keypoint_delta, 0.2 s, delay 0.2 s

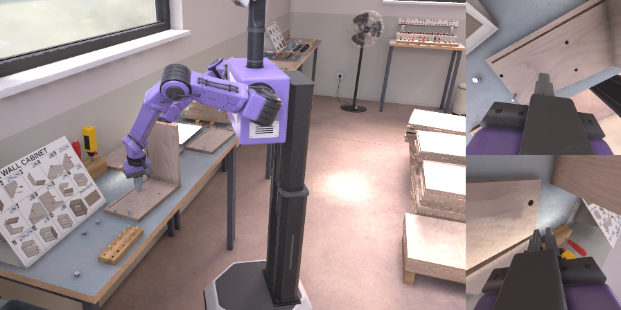R -378 768 1711, -46 69 -57, 6 -61 -79, 13. L -354 786 1386, -6 99 16, 88 -2 48, 0. Base. Camera 1663, 0 42 91, 100 -1 0

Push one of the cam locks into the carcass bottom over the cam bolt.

R568519472492461460512485483 L497545514495500499494499501 B500500500
